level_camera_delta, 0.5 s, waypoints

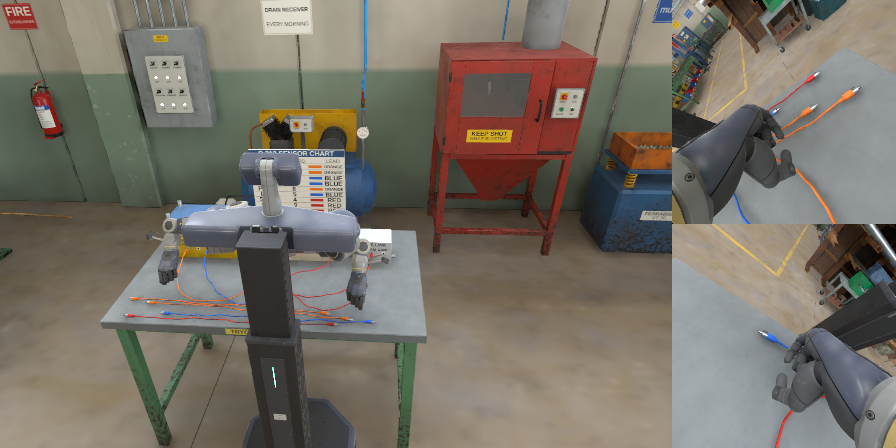R 65 1201 1385, 2 100 0, -19 0 -98, 9, tips 18 30 106, 18 64 108, 6 44 74, -10 40 66, -21 39 60. L -751 1168 1535, -3 100 0, 8 0 100, 9, tips 17 -30 107, 18 -64 108, 6 -44 74, -10 -40 66, -22 -40 60. Base. Camera 1232, -2 51 86, 100 3 0

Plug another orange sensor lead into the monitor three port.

R499500500500500500501t500500500i500499500m500500500l500500500 L499501500500500500499t500500500i500500500m500500500r500500499l500500499 B482624498
